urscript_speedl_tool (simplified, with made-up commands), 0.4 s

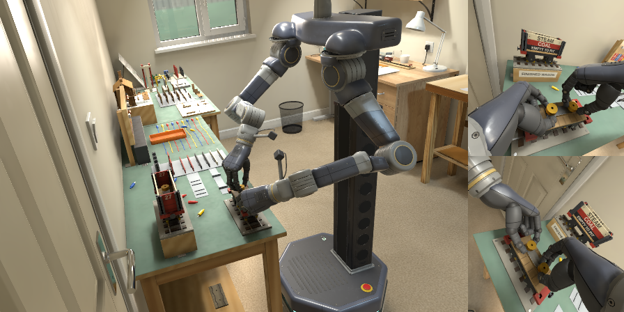R -47 623 1059, 1 100 -1, -68 0 -74, 17, tips 15 29 124, 24 61 125, 7 62 126, -10 42 57, -22 42 51. L -29 638 995, -25 63 74, 95 2 31, 9, tips 20 -28 124, 18 -62 124, 6 -43 72, -10 -41 64, -22 -39 58. Base. Camera 719, -5 43 90, 99 11 0

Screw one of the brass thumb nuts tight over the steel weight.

right: speedl(in_tool([0.001, -0.001, -0.001, 0.01, -0.02, 1.46]), a=5)
right: rq_move(250)
right: set_thumb([0.000, 0.000, 0.000])
right: set_index([0.000, 0.000, 0.000])
right: set_middle([-0.001, -0.003, -0.003])
right: set_ring([0.000, 0.000, 0.000])
right: set_little([0.000, 0.000, 0.000])
left: speedl(in_tool([-0.001, 0.000, -0.001, 0.00, 0.00, 0.00]), a=5)
left: rq_move(218)
left: set_thumb([0.000, 0.000, 0.000])
left: set_index([0.000, 0.000, 0.000])
left: set_middle([0.000, 0.000, 0.000])
left: set_ring([0.000, 0.000, 0.000])
left: set_little([0.000, 0.000, 0.000])
set_base([0.000, 0.000, 0.000])
